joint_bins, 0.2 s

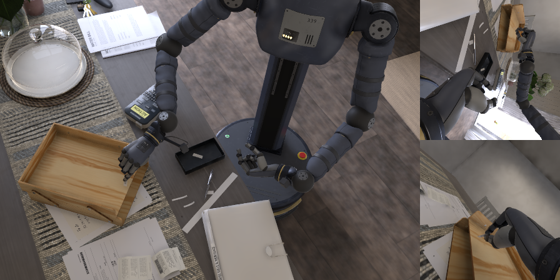R joints 9 40 -23 92 -33 -43 68, 612 -418 118, 52 -38 -77, 79 -14 60, 0, tips 15 40 124, 17 51 125, 6 45 64, -10 42 57, -22 42 52. L joints 20 11 -37 71 102 -74 43, 401 -78 134, -61 -74 30, -39 60 69, 10, tips 15 -29 124, 15 -65 125, 6 -44 74, -10 -41 66, -21 -39 59. Torso joints 758. Camera 1285 -43 1433, -56 -10 -82, -26 96 7

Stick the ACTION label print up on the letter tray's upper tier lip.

129 127 127 126 128 127 127 0 128 128 128 128 128 128 128 128 128 128 128 128 128 128 128 128 128 128 128 128 128 128 26 128 128 128 128 128 128 128 128 128 128 128 128 128 128 128 128
